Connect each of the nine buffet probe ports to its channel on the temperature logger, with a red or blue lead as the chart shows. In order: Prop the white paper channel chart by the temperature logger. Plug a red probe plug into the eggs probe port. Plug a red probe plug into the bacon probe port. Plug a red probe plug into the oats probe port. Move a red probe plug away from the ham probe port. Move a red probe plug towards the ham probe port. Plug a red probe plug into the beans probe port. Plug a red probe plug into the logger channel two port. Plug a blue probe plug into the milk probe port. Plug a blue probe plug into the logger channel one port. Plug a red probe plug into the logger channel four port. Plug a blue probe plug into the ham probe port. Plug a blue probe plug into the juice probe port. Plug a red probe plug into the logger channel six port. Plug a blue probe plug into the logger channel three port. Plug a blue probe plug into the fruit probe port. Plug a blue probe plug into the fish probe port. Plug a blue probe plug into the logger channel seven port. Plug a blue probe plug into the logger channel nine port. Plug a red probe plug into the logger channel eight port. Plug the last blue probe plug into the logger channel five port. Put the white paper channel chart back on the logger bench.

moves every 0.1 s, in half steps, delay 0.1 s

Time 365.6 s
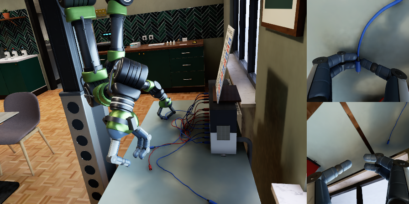C521 R474590376513599492564498577025t500478629i512520631m488520630e436565462 L500670601495599488599506508006t500512625i512490628m488489630e439562556

hold
Lt500491496
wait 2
L495510497
L495508497
L495506497
L495504497
L495502497
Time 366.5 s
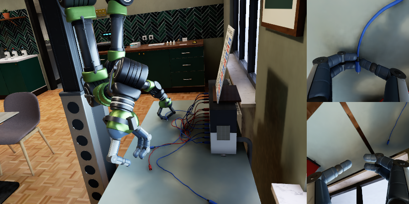C521 R474590376513599492564498577025t500478629i512520631m488520630e436565462 L500670601494599488599507508005t500511625i512490628m488489630e439562556

L495500497
L495496497
L495488497
L498468498
L500444502500504498500
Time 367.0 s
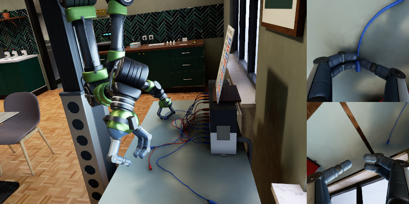C521 R474589376513599491564498577025t500478629i512520631m488520630e436565462 L500669600494599487599507508005t500511626i512490629m488489630e438561554

L506432507501522494500t500490495i500509496m500512494
L511432512504544489500
L516442519506568482500
L523452522510584479500
L527460523513594477500
